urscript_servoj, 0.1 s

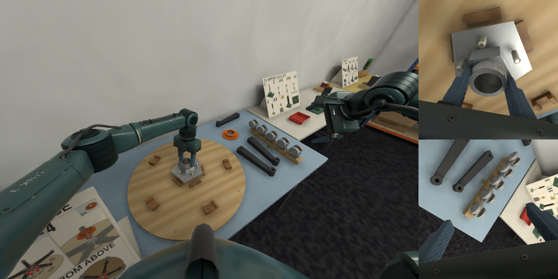R joints 126 79 -120 113 -104 61 -52, 512 -384 308, 62 0 -78, 78 0 62, 110. L joints 79 9 -92 53 86 -92 14, 539 84 99, -19 11 -98, -50 -87 0, 50. Torso joints 423. Base. Camera 115 -3 580, 77 -3 -64, -4 -100 0
servoj([2.1927, 1.3703, -2.0876, 1.9694, -1.8220, 1.0572, -0.9007]) # right
rq_move(0) # right
servoj([1.3702, 0.1495, -1.6044, 0.9163, 1.5047, -1.6093, 0.2522]) # left
rq_move(138) # left
set_torso([0.423])
set_base([0.000, 0.000, 0.0000])

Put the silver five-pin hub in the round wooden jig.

servoj([2.1932, 1.3717, -2.0875, 1.9709, -1.8226, 1.0577, -0.9005]) # right
servoj([1.3628, 0.1457, -1.6056, 0.9083, 1.4999, -1.6034, 0.2487]) # left
rq_move(161) # left
set_base([0.000, 0.000, 0.0001])
